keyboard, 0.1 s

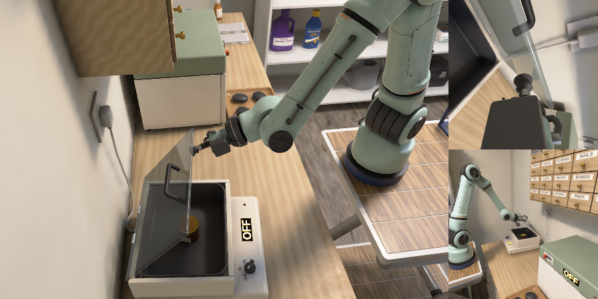R -73 564 569, -91 40 -13, -41 -90 12, 40. Camera 854, 0 70 71, 100 -1 0

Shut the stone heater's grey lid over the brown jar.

> d9 f8 q1 l4
